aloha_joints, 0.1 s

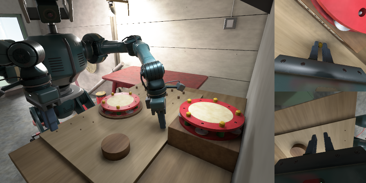R joints 123 52 -119 111 -72 82 -40, 422 -236 120, 0 0 -100, -100 -5 0, 22. L joints 96 4 -111 49 -81 75 -107, 625 70 33, 15 8 -99, 50 -87 1, 13. Torso joints 270. Base. Camera 869 -348 376, -60 69 -40, 77 64 -5
[1.677, 0.077, -1.943, 0.852, -1.413, 1.314, -1.861, 0.12, 2.138, 0.904, -2.069, 1.939, -1.265, 1.425, -0.695, 0.20, 0.270, 0.000, 0.000, 0.000]

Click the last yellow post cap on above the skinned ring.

[1.690, 0.079, -1.938, 0.856, -1.408, 1.327, -1.862, 0.00, 2.138, 0.904, -2.069, 1.939, -1.265, 1.425, -0.694, 0.20, 0.270, 0.000, 0.000, 0.000]
